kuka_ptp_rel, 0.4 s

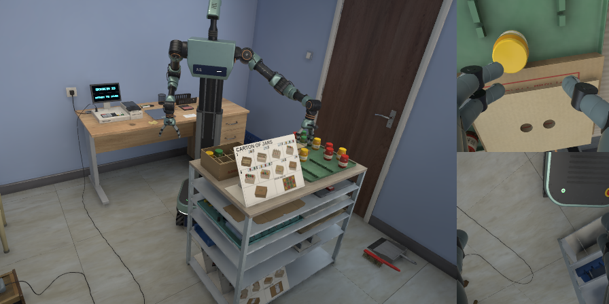R joints -52 11 113 8 -60 -90, 98 -277 802, 0 1 -100, -9 100 1, 126, tips 0 -75 146, 12 74 147, -12 74 147. L joints 17 56 58 58 -88 91, 433 645 1007, 4 -9 -100, 46 -88 10, 57, tips 0 38 146, 12 -36 146, -12 -36 146. Torso joints 886. Base. Camera 2192 175 1751, -90 0 -45, -4 100 9

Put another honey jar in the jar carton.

R: PTP_REL {A1 -0.06, A2 0.04, A3 -0.02, A4 0.04, A5 0.11, A6 0.01}
L: PTP_REL {A1 4.27, A2 -2.38, A3 -10.53, A4 -3.45, A5 3.63, A6 -6.70}
L: GRIP(56.8)
